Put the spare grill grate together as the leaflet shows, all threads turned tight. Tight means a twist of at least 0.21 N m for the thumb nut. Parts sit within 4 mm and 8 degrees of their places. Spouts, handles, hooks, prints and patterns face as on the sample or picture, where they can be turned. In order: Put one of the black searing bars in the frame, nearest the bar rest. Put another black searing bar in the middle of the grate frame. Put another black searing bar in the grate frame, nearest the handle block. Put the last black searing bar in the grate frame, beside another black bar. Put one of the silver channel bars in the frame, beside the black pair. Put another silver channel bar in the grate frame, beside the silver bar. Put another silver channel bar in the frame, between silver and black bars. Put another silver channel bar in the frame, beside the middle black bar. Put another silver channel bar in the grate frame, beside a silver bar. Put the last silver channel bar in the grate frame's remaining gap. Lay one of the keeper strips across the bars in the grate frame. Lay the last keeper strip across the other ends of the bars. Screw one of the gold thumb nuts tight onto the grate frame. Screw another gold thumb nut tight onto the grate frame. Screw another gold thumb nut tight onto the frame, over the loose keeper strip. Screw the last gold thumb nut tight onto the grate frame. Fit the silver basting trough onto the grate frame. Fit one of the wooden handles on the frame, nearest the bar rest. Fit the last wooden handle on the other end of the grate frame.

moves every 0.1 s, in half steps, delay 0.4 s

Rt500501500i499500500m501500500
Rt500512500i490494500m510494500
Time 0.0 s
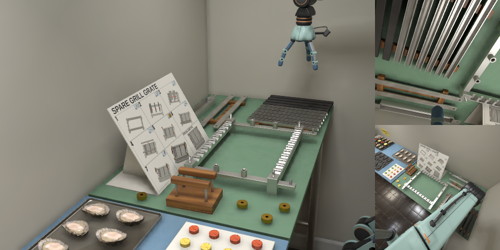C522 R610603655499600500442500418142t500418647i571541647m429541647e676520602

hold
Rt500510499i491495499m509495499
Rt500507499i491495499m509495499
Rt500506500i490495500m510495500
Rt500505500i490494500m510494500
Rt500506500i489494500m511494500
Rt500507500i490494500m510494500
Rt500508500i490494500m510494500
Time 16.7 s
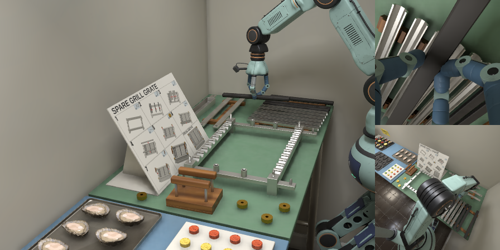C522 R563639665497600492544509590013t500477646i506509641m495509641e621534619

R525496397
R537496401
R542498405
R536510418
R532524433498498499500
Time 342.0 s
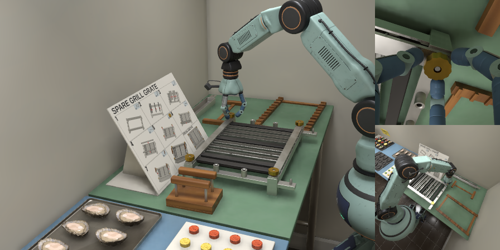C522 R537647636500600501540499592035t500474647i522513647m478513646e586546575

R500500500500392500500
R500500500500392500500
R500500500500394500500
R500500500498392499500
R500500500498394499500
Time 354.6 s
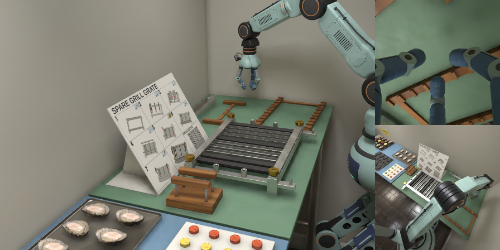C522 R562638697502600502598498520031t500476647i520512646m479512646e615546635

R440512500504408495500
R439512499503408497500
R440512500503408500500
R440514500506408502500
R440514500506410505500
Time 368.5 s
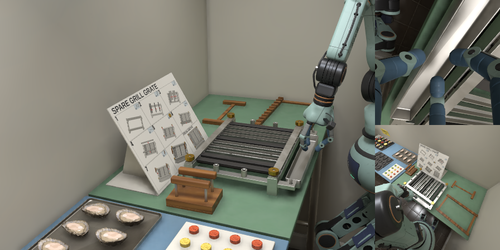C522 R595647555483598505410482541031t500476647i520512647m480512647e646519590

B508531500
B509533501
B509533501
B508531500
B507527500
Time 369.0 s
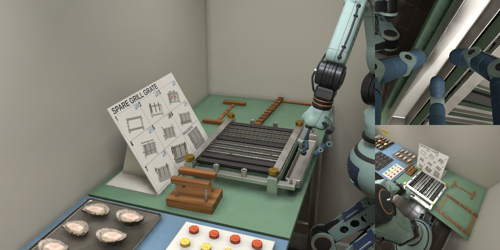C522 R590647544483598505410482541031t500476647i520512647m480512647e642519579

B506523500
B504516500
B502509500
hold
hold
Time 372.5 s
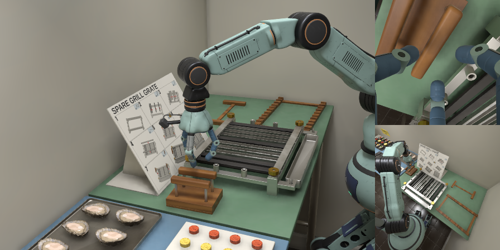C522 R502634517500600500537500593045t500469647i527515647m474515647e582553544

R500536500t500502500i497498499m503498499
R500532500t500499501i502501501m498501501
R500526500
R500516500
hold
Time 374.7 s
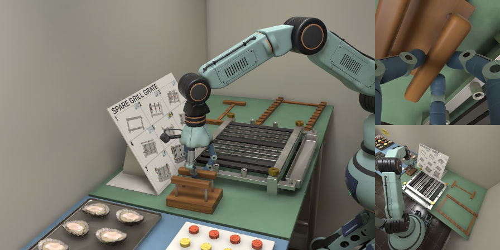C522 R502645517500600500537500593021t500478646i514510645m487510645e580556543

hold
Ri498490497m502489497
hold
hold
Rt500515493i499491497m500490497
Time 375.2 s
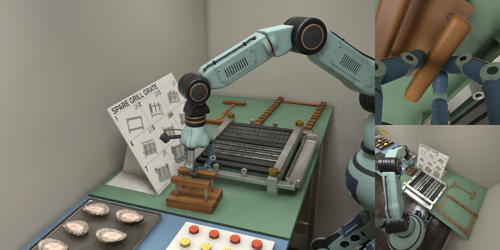C522 R502645517500600500537500593015t500478647i509508644m491508644e580556543

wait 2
Ri500490497m499489497
R502498501
R502488501
R500476500
R500468500
R500462500
R500450500t500516493i501491498m499490498
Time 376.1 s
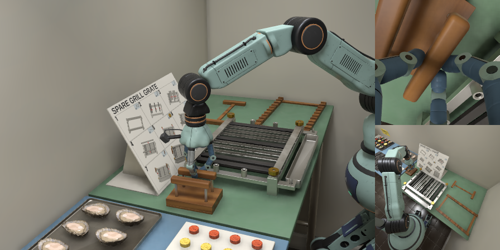C522 R502645517500600500537500593016t500477647i510507644m491507644e580555544

R503440505t500514494i492494495m509494495
R519444534
R536454563
R548472586498502499500i495493496m505492496
R553488593
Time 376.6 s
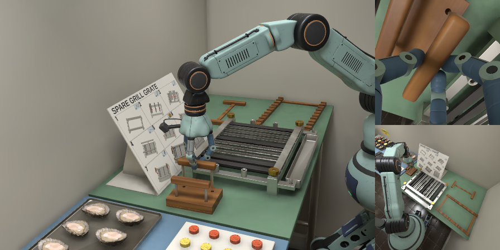C522 R502634517500600500537500593016t500476647i510507644m490507644e583552544

R553498593
R555500594501502498500
R555500594
R554498596
R552498594t500514494i496492496m504491496
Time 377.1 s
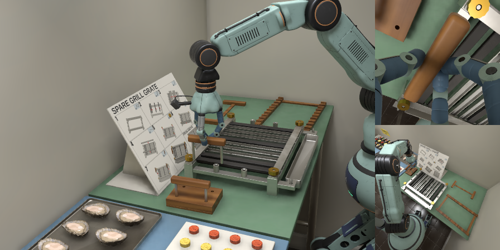C522 R513626537500600499538501593014t500477647i508508643m494508643e596537556

R555498594501502498500
R555500594
R554500596
R552498594502502501500
R553498593
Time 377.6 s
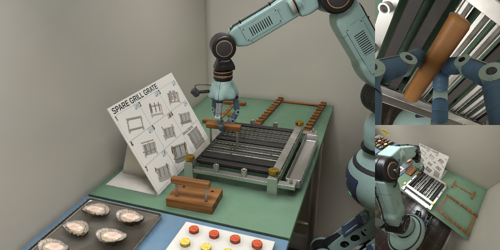C522 R528626563500600500539500592013t500477647i508508643m493508643e608529565

R553500593501502498500i496491496m503490496
R555500594
R552500591
R554500596501502498500
R552500594
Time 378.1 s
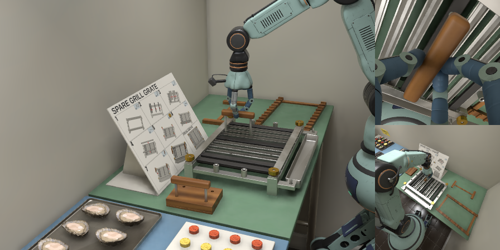C522 R542626589499600500540500591013t500477647i508508643m493508643e618525570

R552500591
R547502582
R541506570502502501500i497491497m502490496
R528510548
R516512528
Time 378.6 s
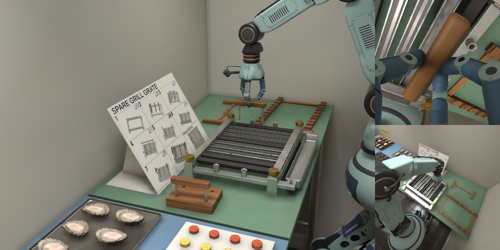C522 R557626615500600500542500591013t500477647i508508643m493508643e622524575

R507508514501500498500i495494496m506493496
hold
hold
hold
R504500493
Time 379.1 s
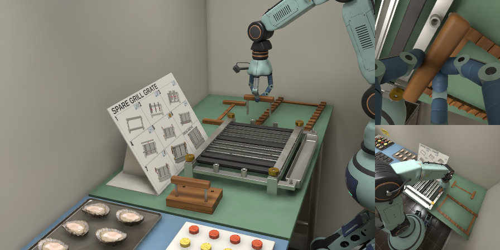C522 R564628629499600500542500591013t500477647i507508643m493507643e621525578

R510502485497500500500
R516502480494498501500
R519504477493498502500
R514506483
R508508491497500500500
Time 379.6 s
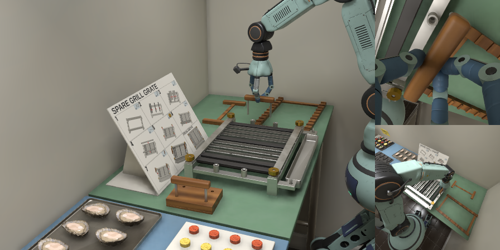C522 R565629628500600500542500591013t500477647i507508643m493508643e622524578

R503506497
R501502498
hold
hold
hold
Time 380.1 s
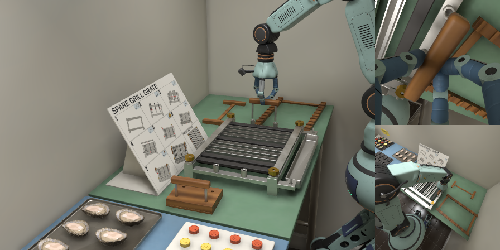C522 R569630624499600496541504591013t500477647i507508643m494508643e624523576

R500502500497500497500
R500504500494502495500
R500506500
R500508500
R500510500
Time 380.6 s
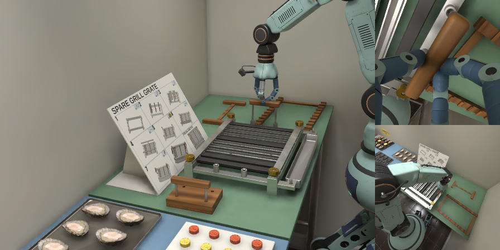C522 R569630624500600495541505591013t500477647i507508643m494508643e624523577

R500510500
R500510500
R500510500m504492496
R500510500
R500510500
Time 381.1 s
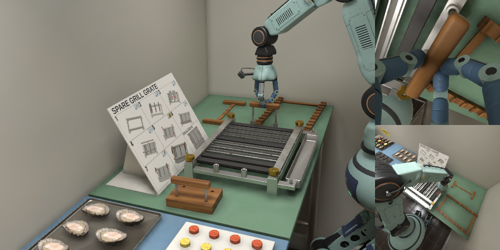C522 R569633624501600493542506590013t500477647i507508643m494508643e622524578

R500510500
R500510500
R500506500
R500500500
hold
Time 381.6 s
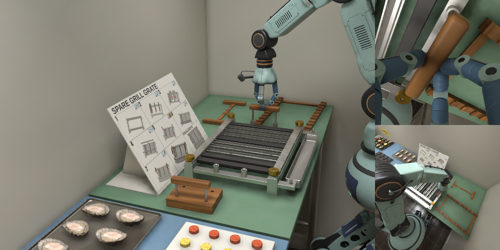C522 R569636624501600493542506590013t500477647i507508643m494508643e621525579

hold
Ri496492497m503491496
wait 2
Rt500513495i496494497m504493496
Rt500506498i498497499m502496499
R502500501t500499500i501500500m499500500
Rt500498500i502501500m498501500
Rt500496500i504502500m496502500
Rt500490500i514507502m485507502
Ri516507503m483507503
Rt500498499i513505502m486505502
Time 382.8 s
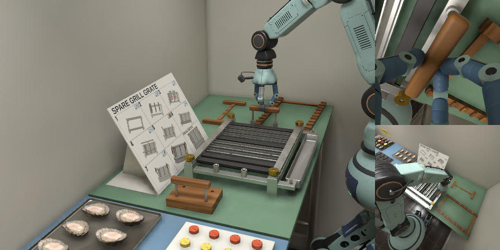C522 R569636624501600493542506590016t500475647i508509643m493509643e621525579

Ri508502501m492502501
Rt500503500i504500501
Rm498500501
R500492500
R500482500
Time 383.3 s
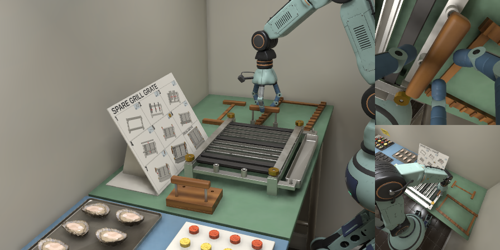C522 R569636624501600493542506590044t500468646i524515646m475516646e621525579

R500474497
R495472491
R478478467
R461484440
R449494420503498500500
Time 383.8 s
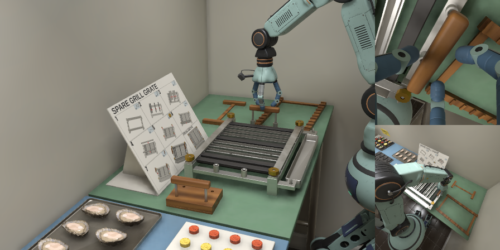C522 R569633624501600493542506590045t500469647i526515646m473516647e622524578

R444498410
R442500406
R442500406500498500500
R442500406
R442500406500498503500
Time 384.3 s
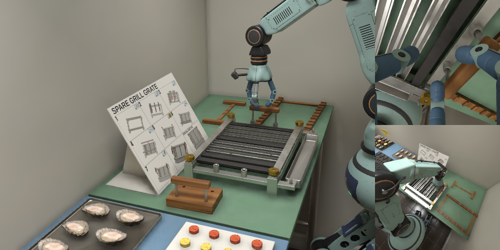C522 R559629607501600495542504591045t500469647i526515646m473516647e623523573

R442502406
R442502406
R442502406500500500500
R441500408502498501500
R441500408
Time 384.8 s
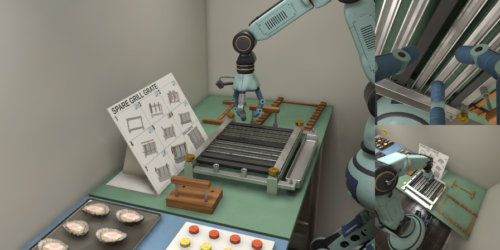C522 R543629581501600496540503592045t500469647i526515646m473516647e617525568

R442500406
R444502408500498500500
R442502406502498501500
R441502405
R443500409
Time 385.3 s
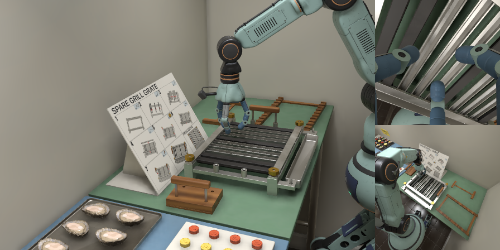C522 R528629555501600498539502592045t500469647i526515646m473516647e605531562

R442500406500498500500
R442502406502498501500
R442504406
R446504414500498503500
R451508424
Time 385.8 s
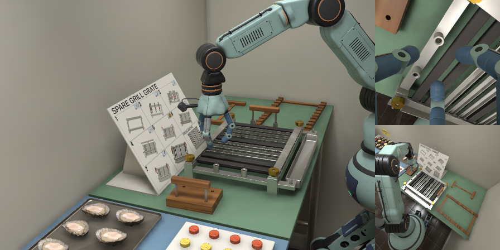C522 R512629530501600499538501592045t500469647i526515646m473516647e592542552

R461516434500498500500
R473522457
R486524479
R495514493
hold
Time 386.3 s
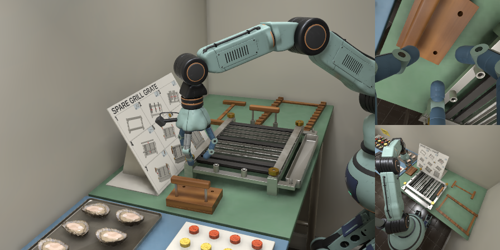C522 R499631508501600500537499593045t500469647i526515646m473516647e579559538

hold
hold
R501516498t500503499i497498499m503498499
R501530498t500507498i493496498m508495497
R501536498t500502499i498499499m503498499
R501536498t500499501i501501501m499501501
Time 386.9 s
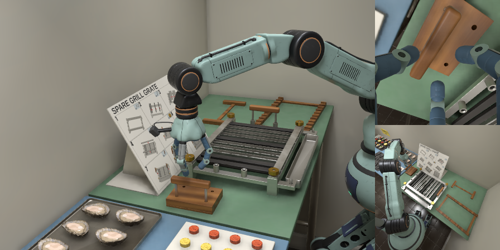C522 R497634505501600500537500593045t500469647i526515646m473516647e577564536

R501534498
R500526500500502503500i502501501
R502514501
R500504500500500500500
hold
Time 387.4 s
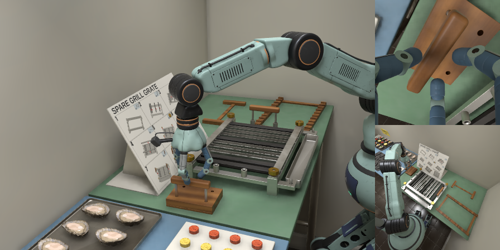C522 R497643504501600500537500593040t500472647i524514646m476514646e576565536

R500500500
hold
hold
hold
hold
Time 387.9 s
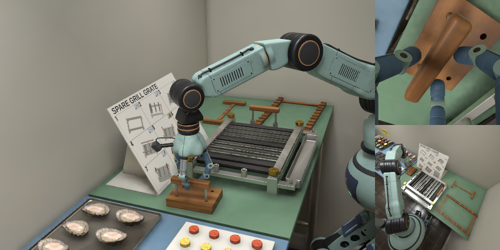C522 R497645504500600500537500593041t500471647i525514646m476514647e576565536

hold
Rt500506500i496498500m504497500
hold
Rt500506500i496498500m504497500
Rt500506500i496498500m505497500
Rt500503500i496498500
Rt500500499i496497500m505497499
Ri501500500m505496499
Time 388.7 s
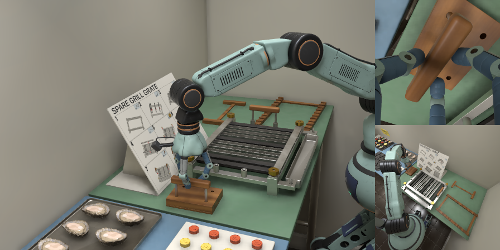C522 R497645504500600500537500593032t500477647i521512646m479512647e576565536

R500500500m505496499
Rm505497500
Rt500505498i495497498m503497498
Rt500509496i489493495m508494495
Rt500514495i484490493m512491492
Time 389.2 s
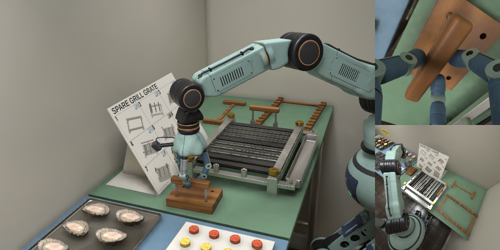C522 R497645504500600500537500593027t500477647i519512647m484510647e576565536

Rt500513495i488492495m511491493
Rt500513495i494493497m507491495
Ri498493498m504490496
Ri499492498m503490496
Rm503489496
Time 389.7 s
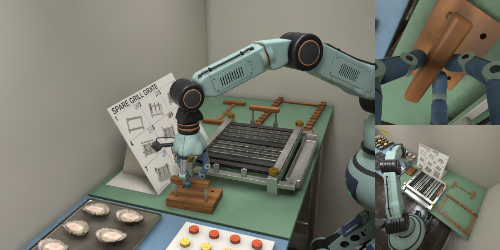C522 R497645504500600500537500593016t500478646i509509644m491509644e576565536

hold
Ri500492497m502489496
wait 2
Rt500514494i501492499m501489497
hold
R500496500m500489497
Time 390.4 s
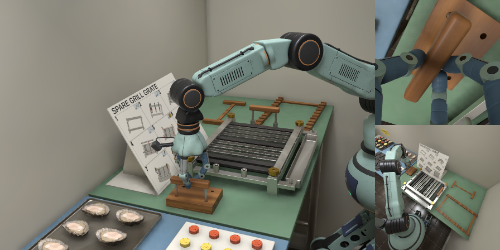C522 R497645504500600500537500593015t500477647i510508643m491508644e576565536

R500486500
R500476500t500515493i502491498
R502470501
R505468507
R517472524
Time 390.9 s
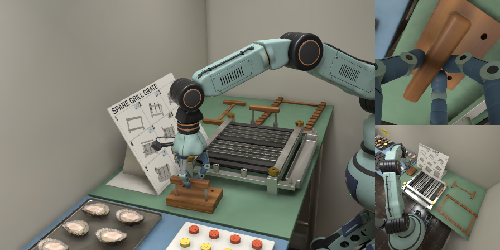C522 R497644504500600500537500593016t500477647i510508644m491508644e576565536

R531480544500502500500
R548478565500504500500i502492499m499490498
R556474580500504500500
R560474585500504500500
R560476585
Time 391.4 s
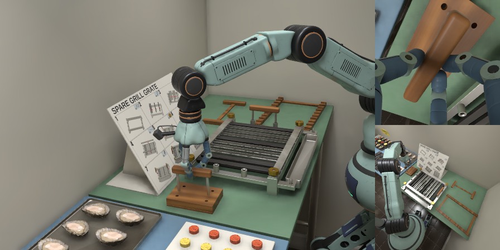C522 R501637509500600500538500593016t500477647i510507643m491507644e580557540

R556476577501504498500
R549478566
R535484549501502498500
R522490531
R510496516
